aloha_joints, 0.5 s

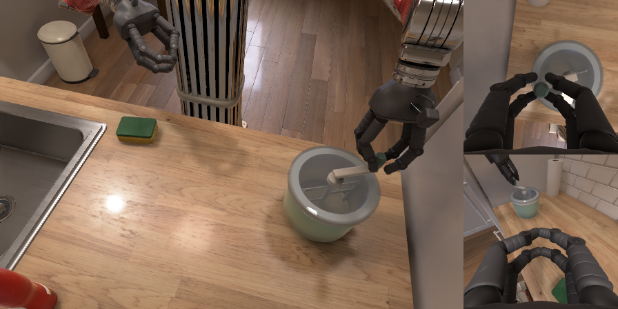R joints 21 22 -40 126 37 -61 89, 448 51 232, 47 75 -46, 85 -53 0, 0, tips 18 -7 142, 18 2 143, -18 5 142, -18 -5 142. L joints 30 53 -15 93 -129 89 -72, 555 494 191, 37 4 -93, 12 -99 0, 11, tips 18 14 146, 18 -13 146, -18 -13 146, -18 13 147. Torso joints 630. Camera 926 296 632, -57 -12 -81, -24 97 3
[0.531, 0.934, -0.256, 1.623, -2.245, 1.552, -1.264, 0.08, 0.018, 0.014, 0.146, 0.018, -0.013, 0.146, -0.018, -0.013, 0.146, -0.018, 0.013, 0.147, 0.367, 0.379, -0.692, 2.195, 0.648, -1.064, 1.551, 0.00, 0.018, -0.007, 0.142, 0.018, 0.002, 0.143, -0.018, 0.005, 0.142, -0.018, -0.005, 0.142, 0.630]

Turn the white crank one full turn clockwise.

[0.644, 0.877, -0.320, 1.493, -2.281, 1.539, -1.314, 0.08, 0.018, 0.013, 0.146, 0.018, -0.013, 0.146, -0.018, -0.013, 0.146, -0.018, 0.013, 0.147, 0.367, 0.380, -0.692, 2.194, 0.650, -1.063, 1.550, 0.04, 0.018, -0.013, 0.145, 0.018, 0.008, 0.146, -0.018, 0.010, 0.144, -0.018, -0.009, 0.145, 0.630]
